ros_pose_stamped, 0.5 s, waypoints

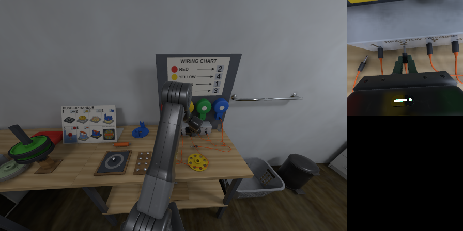R 551 -408 850, 48 -14 -87, -29 -96 0, 13. Base. Camera -84 -32 1484, 80 -29 -53, -34 -94 0
pose: {position: {x: 0.5514, y: -0.4083, z: 0.8504}, orientation: {x: 0.956, y: -0.139, z: 0.255, w: 0.037}}
gripper: {position: 0.0131}
base: {forward: 0.0000, left: 0.0000, turn_left: 0.000}

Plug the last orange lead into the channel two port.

pose: {position: {x: 0.5770, y: -0.4162, z: 0.8510}, orientation: {x: 0.956, y: -0.138, z: 0.258, w: 0.036}}
gripper: {position: 0.0000}
